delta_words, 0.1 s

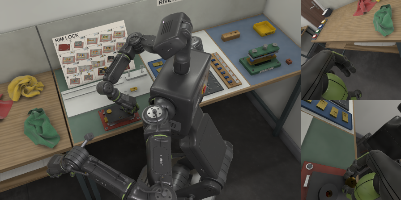R -138 1296 1031, 0 100 2, 100 0 0, 15, tips 16 31 123, 24 56 125, 7 65 126, -10 40 65, -21 39 59. L -343 1068 557, 0 100 1, 92 0 -39, 36, tips 15 -21 125, 24 -72 126, 6 -72 126, -10 -40 66, -22 -39 60. Base. Camera 2169, -2 76 65, 100 2 0

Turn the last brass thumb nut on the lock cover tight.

R near 1 cw 27 close 15t501518495i498492497m499487495r500500497l501501497 L near 1 open 1i500500500m500500500r500500500l500500500 B500500500
